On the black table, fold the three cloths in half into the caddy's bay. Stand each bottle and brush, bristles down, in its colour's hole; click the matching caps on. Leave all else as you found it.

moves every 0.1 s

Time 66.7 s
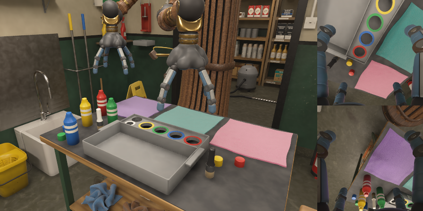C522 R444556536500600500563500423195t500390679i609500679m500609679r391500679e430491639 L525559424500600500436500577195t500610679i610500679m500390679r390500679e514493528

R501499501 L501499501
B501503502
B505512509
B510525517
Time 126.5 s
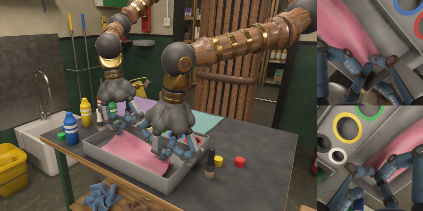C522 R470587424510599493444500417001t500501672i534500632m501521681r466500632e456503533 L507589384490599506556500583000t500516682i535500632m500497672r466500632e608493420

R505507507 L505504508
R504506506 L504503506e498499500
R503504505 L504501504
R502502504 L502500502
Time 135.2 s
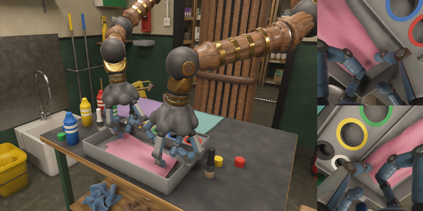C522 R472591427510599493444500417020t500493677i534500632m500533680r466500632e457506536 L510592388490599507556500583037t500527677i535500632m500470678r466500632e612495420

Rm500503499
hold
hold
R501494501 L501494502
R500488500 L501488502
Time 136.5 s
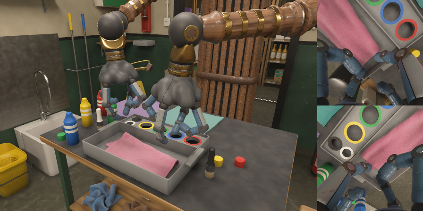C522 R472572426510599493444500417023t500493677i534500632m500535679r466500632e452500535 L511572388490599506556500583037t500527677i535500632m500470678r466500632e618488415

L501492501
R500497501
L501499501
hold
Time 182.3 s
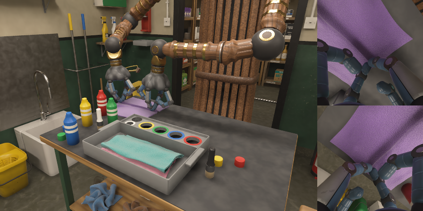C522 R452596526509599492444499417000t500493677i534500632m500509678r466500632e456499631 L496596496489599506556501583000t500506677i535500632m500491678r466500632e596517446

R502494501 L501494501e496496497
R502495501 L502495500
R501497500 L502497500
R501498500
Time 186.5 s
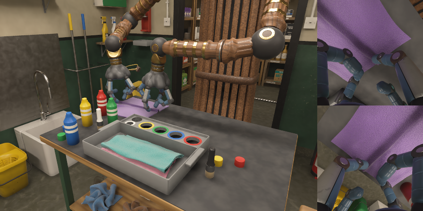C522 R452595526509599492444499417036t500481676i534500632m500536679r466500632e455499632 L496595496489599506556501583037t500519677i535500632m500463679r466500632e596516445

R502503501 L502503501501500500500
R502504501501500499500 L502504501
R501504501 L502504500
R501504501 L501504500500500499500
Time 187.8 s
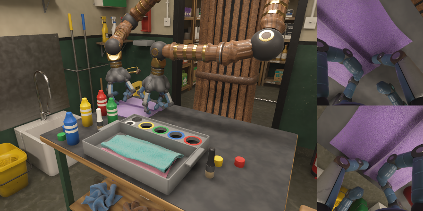C522 R452599526510599493444500417036t500481676i534500632m501537679r466500632e456500630 L496599497490599508556499583037t500519677i535500632m500463678r466500632e596517446

Lt500495503
Lt500493501
Lt500489497m500506501
Lt500489496m499506501
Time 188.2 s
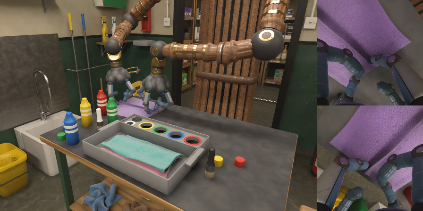C522 R452599526510599493444500417037t500481676i534500632m500537679r466500632e456500630 L496598497490599508556499583029t500514680i535500632m501466680r466500632e596517446

hold
Lt500496498m499506500
Lm499506500
hold
Lm500506500
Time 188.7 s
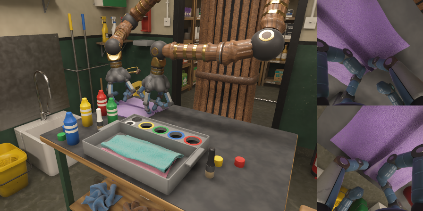C522 R452599526510599493444500417036t500481676i534500632m500537679r466500632e456500630 L496598496490599507556500583015t500505676i535500632m501470682r466500632e596517446

hold
hold
Rt500505503m500494501 Lm499506500
hold
Rt500506502 Lm499507499
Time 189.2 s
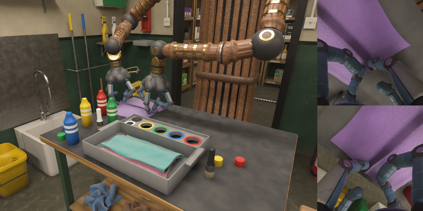C522 R452598526510599493444500417032t500484680i534500632m500536680r466500632e456500630 L496598496489599506556501583014t500505676i535500632m501472683r466500632e596517446

Rt500510497m500494501 Lm499509498
hold
Rt500507497 Lm499510497
Rt500503498m500494500 Lm499510497
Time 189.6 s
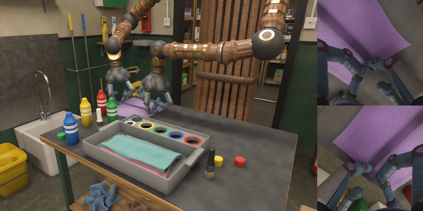C522 R452598526510599493444500417021t500494676i534500632m500534682r466500632e456500631 L495598496489599506556501583012t500505676i535500632m501473684r466500632e596517446

Rt500502499 Lm499510497
Rm500494500 Lm499510497
Rm500494500 Lm499511496
hold
Rm500494500
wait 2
R504504503m499493500 L505504506
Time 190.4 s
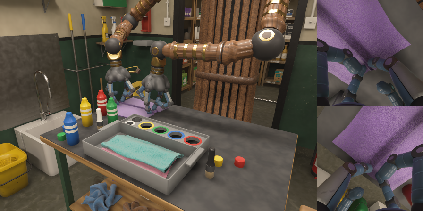C522 R452598526509599492444499417018t500495676i534500632m501532684r466500632e456500631 L495598496489599506556501583012t500505676i535500632m501474684r466500632e596517446

R504504504501500499500
R504505504m500492499 L504504506501500499500
R505505504m500490497 L504504506
R505505505502499499500 L505504506
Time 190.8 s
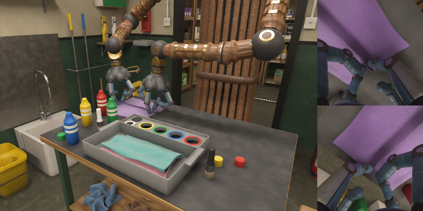C522 R452597526509599491444497417019t500495676i534500632m500534685r466500632e457500632 L496598496489599505555502583012t500505676i535500632m501474684r466500632e596517446

L505503506501501499500
R505505505502500499500m500489497
Lm499511496
Lm499511496
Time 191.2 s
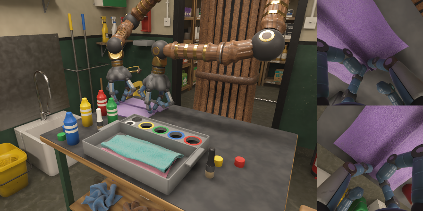C522 R452597527508599490444496418021t500495676i534500632m501535686r466500632e458500634 L496598497489599505556502583010t500505676i535500632m501476683r466500632e596517446

Lm499511496
Lm499511496
Lm499511496
Lm499511496
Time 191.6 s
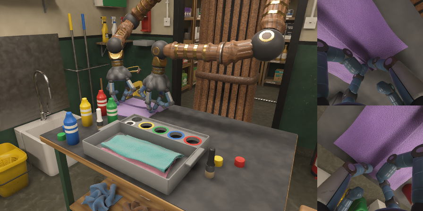C522 R452597527508599490444496418021t500495676i534500632m501535686r466500632e458500634 L496598497489599505556502583006t500505676i535500632m501479682r466500632e596517446

Lm499511495
Re494498494 Lm499511495
R504505503501499499500e491494495 L502502502500500500500m499512495
R504505503501499500500e490492496 L502502502499500501500
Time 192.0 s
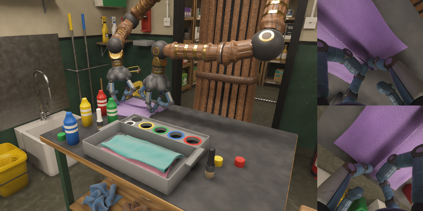C522 R452597527508599489444495417021t500495676i534500632m501535686r466500632e456498634 L496598497489599505556502583004t500506676i535500632m501482681r466500632e596517446

R504504503501500500500e490492496 L503501502499500501500
R504504503500500500500e493494497 Lm499512494
R504504503500500500500 L502501502499500500500
R504503502500500500500 L502501502499500501500
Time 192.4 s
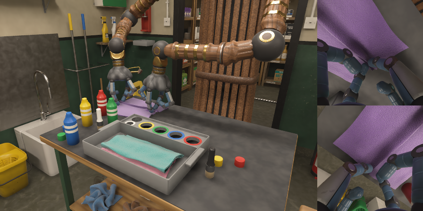C522 R452598527506599487444492418021t500495676i534500632m501535686r466500632e455495635 L496598497488599503556504583004t500506676i535500632m501483681r466500632e597518446

R503503502500499500500 L502501502499500501500
R503503502500499500500m500488496 L502501502499500501500
R503502502499500500500m500488496e495495499
R503502502e493493498 L502501501499501500500
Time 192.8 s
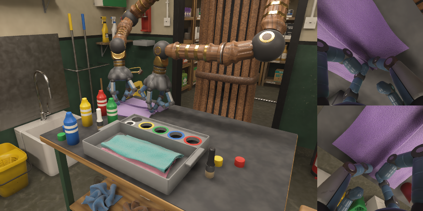C522 R453598527504599484444489418016t500495676i534500632m500530685r466500632e455494637 L496598497486599502556506583003t500506676i535500632m501483681r466500632e597518447

R502501502500500500500m500489497e495496497
Rm499490497 L502500501500500500500
Rm499490497
Rm499489496 L502501501
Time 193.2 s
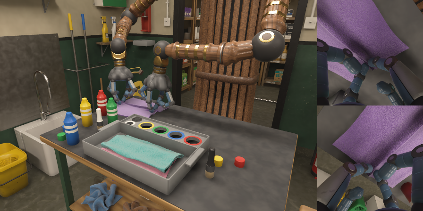C522 R453598527504599484444489418009t500495676i534500632m501523683r466500632e454493637 L497598497486599501556507583003t500507677i535500632m501484681r466500632e597518447

R502501501501500500500m499489496
Rm499489496
R501500500m499489496
Rm499489495
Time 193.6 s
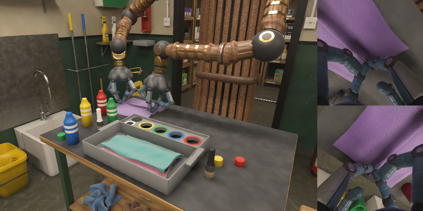C522 R453598527504599484444489418004t500494676i534500632m501518682r466500632e454493636 L496598497486599501556507583003t500507676i535500632m501484681r466500632e597518447

R502500501499500501500m499488494e497496499
R502500501498500501500m499488494e494492500
R502500502498500501500e493491500
R502500502498500501500e494492500
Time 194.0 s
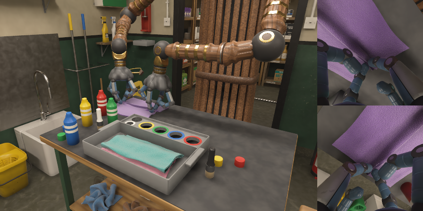C522 R453598527503598482444487418003t500494676i534500632m501517681r466500632e452490637 L496598497486599501556507583003t500507676i535500632m501484681r466500632e597518447

R502500501498500502500e498496501
R502500501498500502500e502500503
R502500501498500501500e504501504
R502500501498500501500
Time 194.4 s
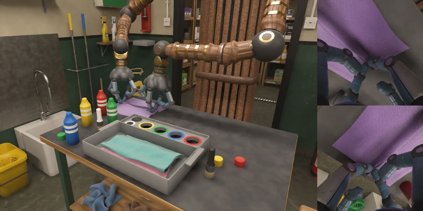C522 R453598528501598479445483418003t500494676i534500632m500516681r466500632e453489639 L496598497486599501556507583003t500507677i535500632m501484681r466500632e597518447

hold
hold
L502500501
R501498500e495496497 L502499501
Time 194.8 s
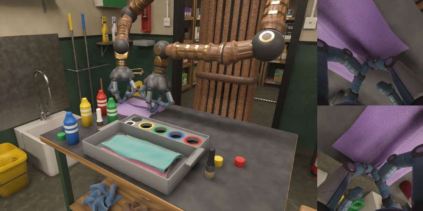C522 R453599528500598478445482419003t500494676i534500632m500516681r466500632e454490639 L497598497486599501556507583003t500507677i535500632m501484681r466500632e597518447

R501497501e490491496 L502498501
R501496501e488488495 L501496501e497497497
R501494500e488488495 L501495500
R501493500e492491497 L501494500
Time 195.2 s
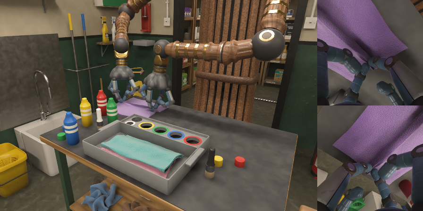C522 R453597528500598478445482419003t500492677i534500632m500515680r466500632e449485638 L497597498486599501556507583002t500508677i535500632m501486680r466500632e597517446

R502493500 L501493500
R502493500 L501493500
R501494500 L502494500
R500494500 L502494501
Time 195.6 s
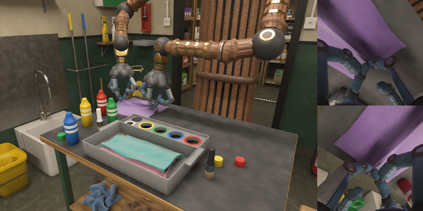C522 R453594528500598478445482419002t500492677i534500632m500514680r466500632e449483638 L497594498486599501556507583002t500508678i535500632m501486680r466500632e597517445

R501494500 L501494501
R501494500 L501495500
R501496500 L501496500
hold
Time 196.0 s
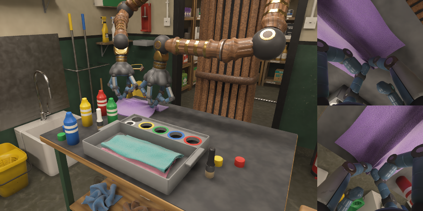C522 R453592528500598478445482419002t500492677i534500632m500514680r466500632e448482639 L497592498486599501556507583002t500508678i535500632m501486680r466500632e597516445

hold
R501499501
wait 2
R502499500
R502497500 L502497500
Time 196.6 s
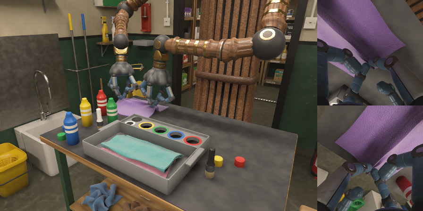C522 R453592528500598478445482419002t500492677i534500632m500514680r466500632e448482639 L497592498486599501556507583002t500508678i535500632m501486680r466500632e596516445

R501493500 L502493500
R501487500501500500500 L501487500
R501482500 L501483501499500501500e495494496
R501480500501500499500 L501480500e494492495
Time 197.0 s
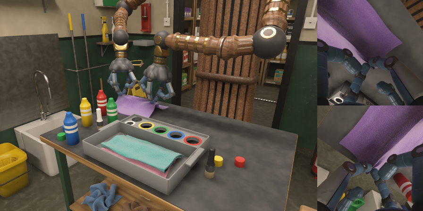C522 R453586528501598479445483418002t500492677i534500632m500514680r466500632e447480639 L497586498486599501556508582002t500508678i535500632m500486680r466500632e596515443

R500479500501500499500 L501479500e495493495
R501479499502500499500 L500479500
R501479499 L501480501499500500500
R501479499501500499500 L501480500
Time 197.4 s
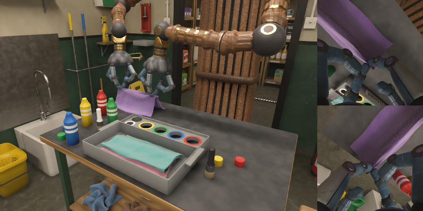C522 R453577527502598481444485418002t500492677i534500632m500514680r466500632e444474639 L496578498485599500556509582002t500508678i535500632m500487680r466500632e595513442

R501479500501500499500 L502479500
R501479499501500499500 L502479499e495492494
R503480499502500499500 L502479498499500501500e495492494
R504480496 L504480497e497493494
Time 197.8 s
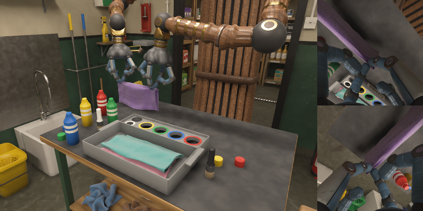C522 R453569527503599483444488418002t500492677i534500632m500514680r466500632e442469638 L497568497484599499556510582002t500508678i535500632m500487680r466500632e593510439

R506481494501500499500 L506481495
R509481491501500499500 L509482491
R514482486 L514482486
R518485481501499500500e487501476 L518485482
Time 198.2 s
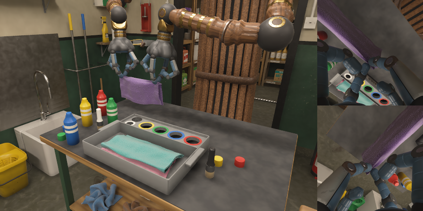C522 R458561522504599484444489418002t500492677i534500632m500514680r466500632e438467634 L501561492484599499556510582002t500508678i535500632m500487680r466500632e596508436

R521489478e486504472 L521490479
R522492477501500499500 L522493477
R522494478 L522494477500500499500e524495487
R522495478 L521494477e524493487
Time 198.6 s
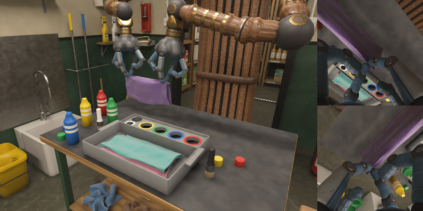C522 R467558512505599486444491418002t500492677i534500632m500514680r466500632e433470622 L510558482484599499556510582002t500508678i535500632m500487680r466500632e608506430

R522495477 L522495477e525494489
R522495477 L522495478501500499500e526495490
R522495477 L522495477e526495491
R522494477501500500500 L522495477e526494491
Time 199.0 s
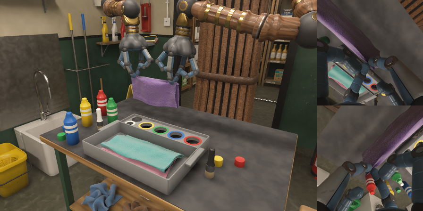C522 R476556502505599486444491417002t500492677i534500632m500514680r466500632e430476608 L520556472485599500556508582002t500508678i535500632m500487680r466500632e620504426

R522494478 L522495477e526493492
R522495477 L521495477e526492493
R522495477 L521495477501500499500e526492494
R521495476 L520495476e525492494
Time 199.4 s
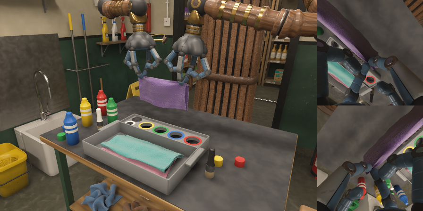C522 R485554491506599487444492417002t500492677i534500632m500514680r466500632e429480592 L529554462485599501556508582002t500508678i535500632m500487680r466500632e633501423

R518495475500500499500 L518495475e524491495
R514495473 L515496474500500499500e520491495
R510496473 L510496473e515491495
R506497473501500500500 L505497473501499499500e510492495
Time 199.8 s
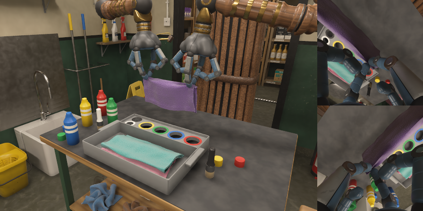C522 R490552479507599488444493417002t500492677i534500632m500514680r466500632e429482578 L534552450486599501556507583002t500508678i535500632m500487680r466500632e642497421

R502498474501500499500 L501498473502499499500e506492495
R499498474501500499500 L499498473501500499500
R496498474 L497498474501500499500
R495498475500500499500 L495498475
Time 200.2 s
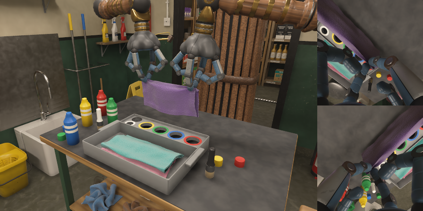C522 R489552468508599490444496417002t500492677i534500632m500514680r466500632e430482565 L533552438488599504556503583002t500508678i535500632m501487680r466500632e644494419

R495499475501500499500 L495499475
R495499475e502494474 L495499475501500499500
R495499475500500500500 L495499474
R495498474500500499500 L495498474e494489493
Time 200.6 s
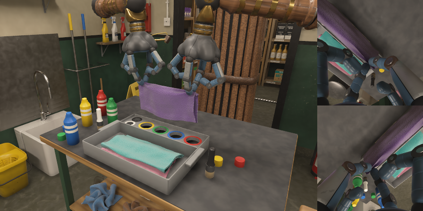C522 R487552456509599492444498417002t500492678i534500632m500514680r466500632e431480555 L530552426489599506556501583002t500508678i535500632m501487680r466500632e642491417

R495498474 L495498475500500500500
R496498478500500500500 L496499478501500499500
R497499484501500500500 L497499483
R498499490 L499498490
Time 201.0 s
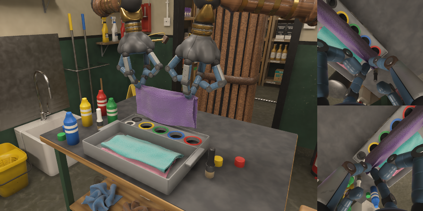C522 R485551447510599493444500417002t500492678i534500632m501514680r466500632e433479547 L529551417490599507556500583002t500509678i535500632m501487680r466500632e640488415

R500499496 L500499497
hold
hold
hold
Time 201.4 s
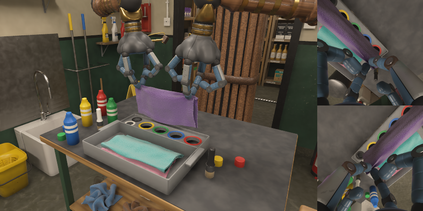C522 R485551446510599493444500417002t500492678i534500632m500514680r466500632e434479546 L528551417490599507556500583002t500509678i535500632m501487680r466500632e640488415

hold
hold
R500499502
hold
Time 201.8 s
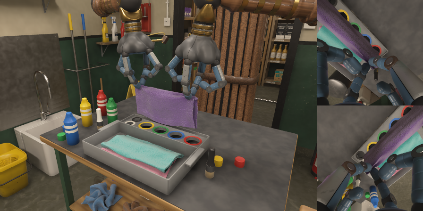C522 R485551446510599493444500417002t500492678i534500632m500514680r466500632e434479546 L528551417490599507556500583002t500509678i535500632m501487680r466500632e640488415

hold
hold
L500500501
R500500500
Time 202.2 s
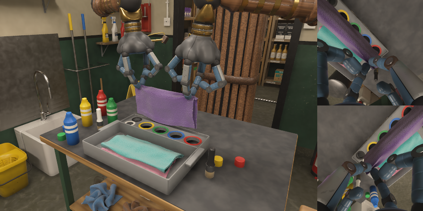C522 R485551446510599493444500417002t500492678i534500632m500514680r466500632e434479546 L528552417490599507556500583002t500509678i535500632m501487680r466500632e640488415

R498502498 L499502499
R497504496 L497504496
R495506493 L495506492
R493508490 L493508490
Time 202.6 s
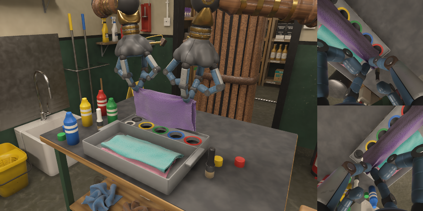C522 R483554444510599493444500417002t500492678i534500632m500514680r466500632e434480545 L527554414490599507556500583002t500509678i535500632m501487680r466500632e638488415

R492509489e503499491 L493509489
R493510490 L493510489
R493510490 L493510489
R493510490 L493510490
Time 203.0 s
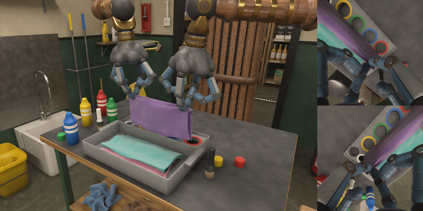C522 R479559439510599493444500417002t500492678i534500632m500514680r466500632e436480542 L523559409490599507556500583002t500509678i535500632m501487680r466500632e634489415

R493510490 L493509490e489498499
R493510490 L493510490e489498499
R493510490 L493511490
R493511490 L493511490
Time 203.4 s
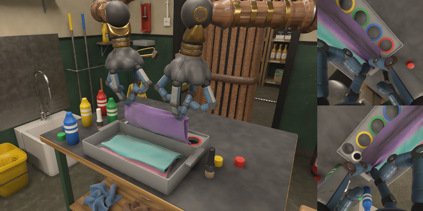C522 R476564434510599493444500417002t500492678i534500632m500514680r466500632e438482538 L520564404490599507556500583002t500509678i535500632m501487680r466500632e630489415

R494511490 L493510490
R493510490 L494510490
R493510490 L494510491
R493510490 L493510491
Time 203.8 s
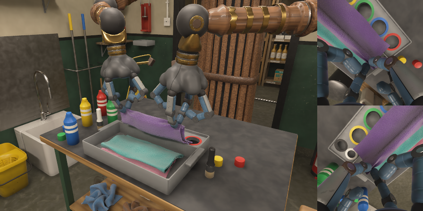C522 R473569429510599493444500417002t500492678i534500632m500514680r466500632e440483535 L516569399490599507556500583002t500509678i535500632m501487680r466500632e626490415

R493510491e506500488 L493510490
R493509491e506499488 L493510490
R494508490e507501488 L494509491
R494508491e507502488 L494508491
